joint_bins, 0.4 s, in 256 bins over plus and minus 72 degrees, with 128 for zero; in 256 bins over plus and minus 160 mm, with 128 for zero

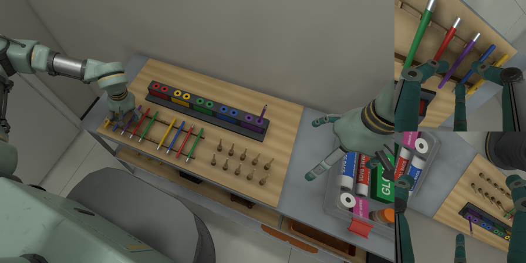R joints 108 59 -89 102 -125 130 80, 460 -348 1092, 0 0 -100, -13 99 0, 142, tips 0 -82 147, 71 41 147, -71 41 147. L joints 95 52 -113 120 -130 97 -163, 415 289 878, -1 16 -99, -92 39 7, 40, tips 0 28 147, 25 -14 147, -24 -14 146. Torso joints 370. Base. Camera 161 -168 1565, 40 24 -89, 45 -89 -4

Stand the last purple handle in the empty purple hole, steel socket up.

128 128 128 128 128 128 128 255 128 128 128 128 128 128 128 128 128 128 128 128 128 128 128 128 73 128 128 128 128 128 128 128 128 128 128 128 128 128
